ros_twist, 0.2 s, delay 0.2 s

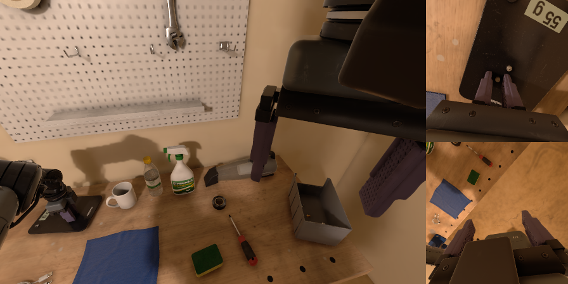R 392 -9 1443, 0 0 -100, 0 -100 0, 94. L 391 729 911, -4 -1 -100, 77 64 -4, 22. Base. Camera 241 35 1577, 75 32 -58, 39 -92 0

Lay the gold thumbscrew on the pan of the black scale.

right_twist: {linear: {x: 0.000, y: 0.000, z: 0.000}, angular: {x: 0.00, y: 0.00, z: 0.00}}
right_gripper: {position: 0.094}
left_twist: {linear: {x: -0.053, y: -0.041, z: 0.166}, angular: {x: 0.00, y: 0.00, z: 0.00}}
left_gripper: {position: 0.022}
cmd_vel: {linear: {x: 0.000, y: 0.000}, angular: {z: 0.00}}
